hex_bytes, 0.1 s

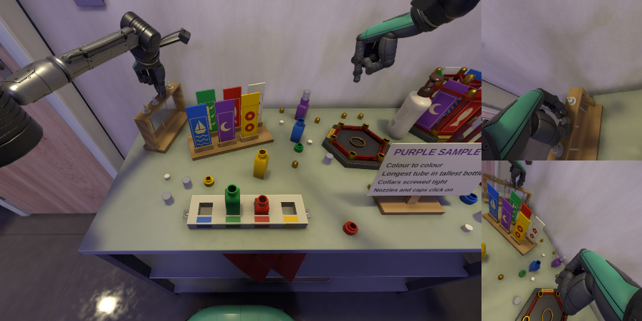R 283 216 457, 0 100 0, -49 0 87, 0, tips 21 44 80, 17 48 125, 6 43 74, -10 40 66, -22 39 60. L -261 329 598, 0 100 1, 50 1 -86, 17, tips 16 -32 124, 23 -64 125, 6 -64 125, -10 -40 65, -21 -39 59. Base. Head 0 40. Camera 1279, 0 75 66, 100 0 0

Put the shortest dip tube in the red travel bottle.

800800800800800800FFF8008008008008008008008008008008008008008008008027FC805800800800D2E7F47CB7FB80B8297FE8008327FB800800800800800800800800800800800
